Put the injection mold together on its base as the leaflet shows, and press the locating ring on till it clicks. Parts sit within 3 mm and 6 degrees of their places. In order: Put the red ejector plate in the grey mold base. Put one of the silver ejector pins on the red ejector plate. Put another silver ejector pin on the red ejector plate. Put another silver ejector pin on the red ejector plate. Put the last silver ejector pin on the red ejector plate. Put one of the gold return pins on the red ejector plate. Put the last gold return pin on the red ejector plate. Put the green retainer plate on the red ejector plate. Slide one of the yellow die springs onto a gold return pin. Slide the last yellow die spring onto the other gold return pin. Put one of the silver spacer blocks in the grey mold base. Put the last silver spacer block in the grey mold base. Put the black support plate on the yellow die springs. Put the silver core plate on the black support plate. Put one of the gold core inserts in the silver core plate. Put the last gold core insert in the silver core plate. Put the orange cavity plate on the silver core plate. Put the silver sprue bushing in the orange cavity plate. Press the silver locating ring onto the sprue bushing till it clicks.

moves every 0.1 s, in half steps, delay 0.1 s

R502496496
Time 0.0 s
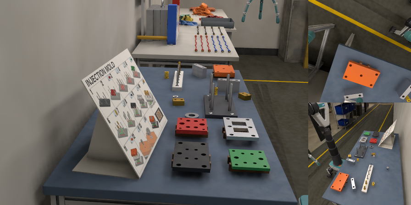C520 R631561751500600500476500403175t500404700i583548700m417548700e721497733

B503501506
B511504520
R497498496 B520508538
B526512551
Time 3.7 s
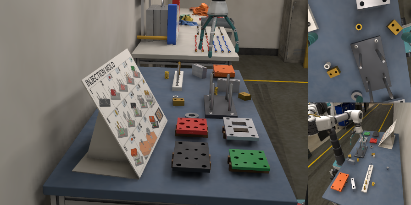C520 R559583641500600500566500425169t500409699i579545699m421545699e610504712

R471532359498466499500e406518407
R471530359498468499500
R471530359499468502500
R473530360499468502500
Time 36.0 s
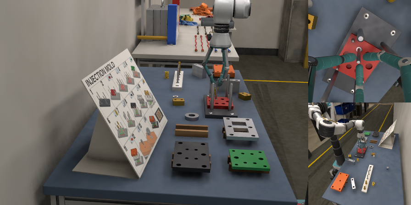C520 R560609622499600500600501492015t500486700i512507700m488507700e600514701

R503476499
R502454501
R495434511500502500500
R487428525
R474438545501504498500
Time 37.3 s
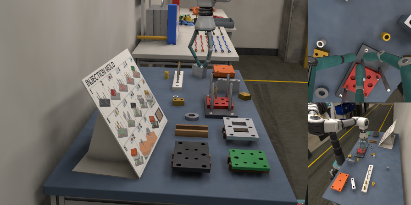C520 R545597650500600500599500485015t500486700i512507700m488507700e611506712

R440520613500508500500
R438520612499508502500e510502507
R440520611501508503500e504504502
R441518609501506503500e498500499
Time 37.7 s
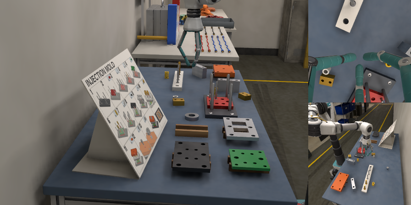C520 R535601669501600499598499481015t500486700i512507700m488507700e613506714

R445518602502506501500
R453514586502506501500
R464510565
R480504539
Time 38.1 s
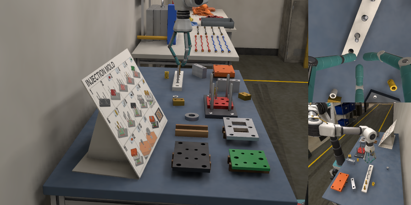C520 R526604686501600499597499477015t500486700i512507700m488507700e611507713

hold
hold
hold
hold
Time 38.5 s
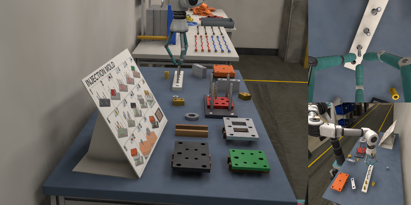C520 R524605690500600500597500477015t500486700i512507700m488507700e611507712

R502510496
R502524496
R503536495
R502536496
R504534497
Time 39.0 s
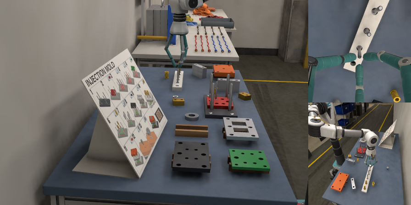C520 R524609690500600500597500477015t500486700i512507700m488507700e610510711

R504528497
R504518497
hold
hold
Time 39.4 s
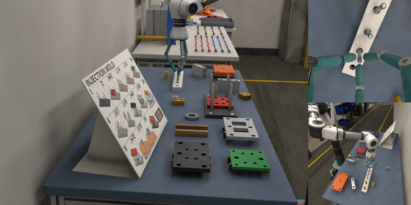C520 R524614690500600500597500477015t500486700i512507700m488507700e609511711

hold
hold
R501496498t500505500i495497500m505497500
hold
Rt500505500i495497500m505497500
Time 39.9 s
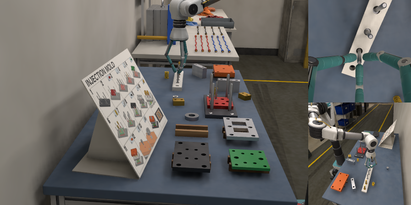C520 R524614690500600500597500477007t500490700i509505700m491505700e609511711

Rt500505500i495497500m505497500
Rt500502499i496498498m504498498
Rt500506497i491495496m509495496
Rt500510495i486492493m514493493
Rt500510496i487493494m513493494
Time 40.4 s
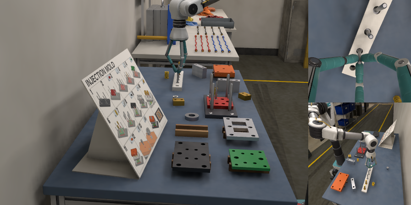C520 R524614690500600500597500477004t500492699i507504700m493504700e609511711

hold
hold
R504480497
R504460497
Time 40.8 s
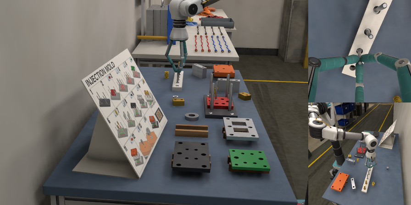C520 R524614690500600500597500477003t500492699i507504700m493504699e609511711

R505430494499502502500
R510414485500506500500e515464514
R524410463500512500500
R542422436500518500500
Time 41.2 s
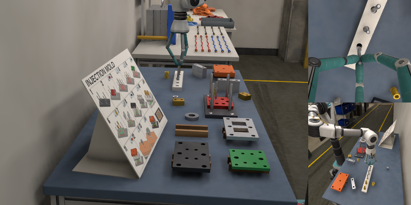C520 R525601688500600500597500474003t500492699i507504700m493504699e612506713

R557432412500526500500
R567438400501530498500
R571440393501532498500
R572442391501532498500e504480505
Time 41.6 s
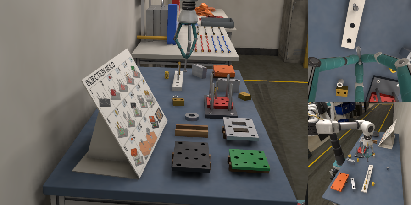C520 R535591672499600500591501459003t500492699i507504700m493504699e615503716

R570442390498534499500t500508498e496480498
R570442390498534499500e495480497
R571442388498534499500e487480491
R572444391499532497500
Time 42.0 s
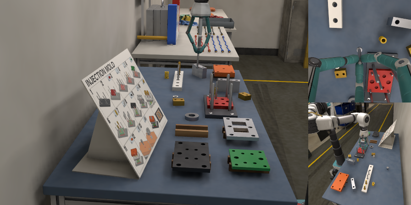C520 R546582653499600500581501442003t500492699i507504699m493503699e614499715

R567448400499530497500
R560458410499528497500
R554472417501526498500
R552490421500524500500
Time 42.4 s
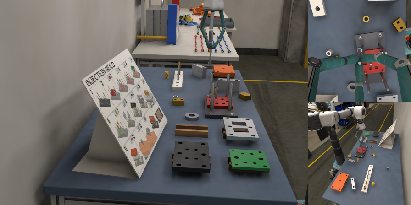C520 R556574638499600500570501429003t500492699i507504699m493503699e609497712

R550514425498522499500
R548538428498522499500
R539564441499518497500
R530586455498512499500e481540479
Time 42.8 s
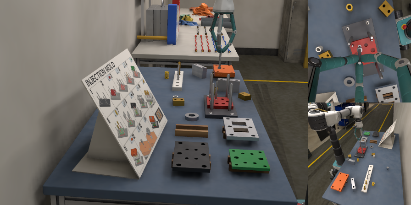C520 R564579626500600500561500420003t500492699i507504699m493503699e604500707

R519602472500508500500
R514608482
R510596489
R506578492
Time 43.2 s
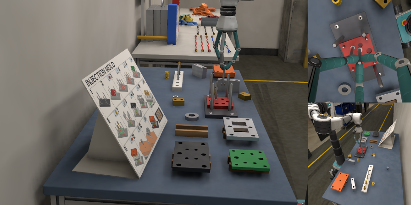C520 R566597622501600500558500418003t500492699i507504699m493503699e602508704

R503548495t500508497m513494495
hold
hold
hold
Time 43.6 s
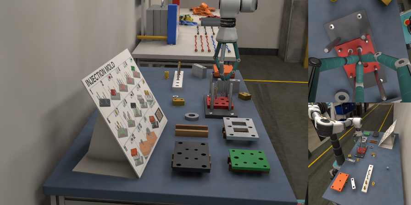C520 R566603621500600500558500418003t500492699i507504700m493504699e601512703

hold
R503500499500502500500
R504504497
R502508496
R502510496
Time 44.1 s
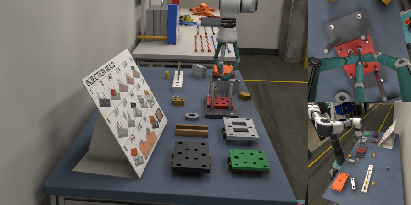C520 R566604621500600500557500418003t500492699i507504700m493504699e602512703

R501510498
R503510499
R503508499
R502506496
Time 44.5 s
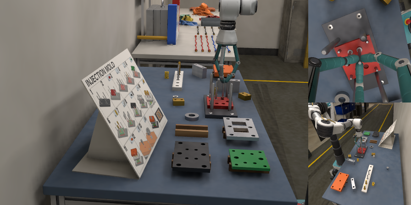C520 R566606621500600500557500418003t500492699i507504700m493504699e602513703

R502504496
R502504496
R503506499
R503508499
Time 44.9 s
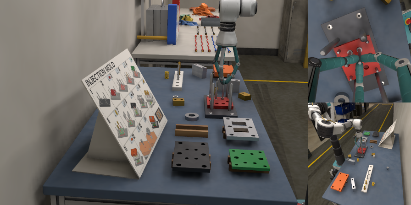C520 R566607621500600500557500418003t500492699i507504700m493504699e602514703

R503508499
hold
hold
hold
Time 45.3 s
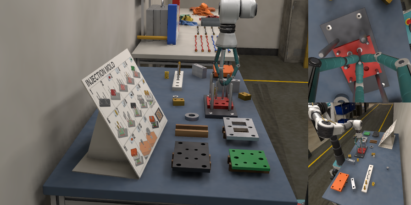C520 R566609621500600500557500418003t500492699i507504700m493504700e602515703

Rt500506498i490495496m510496496
Rt500502499i497498499m503499499
Rt500499500i501500500m499500500
Rt500499500i501501500m499500500
Rt500498500i501501500m498501500
Rt500498500i502501500m498501500
Rt500496500i503502500m497502500
Rt500497500
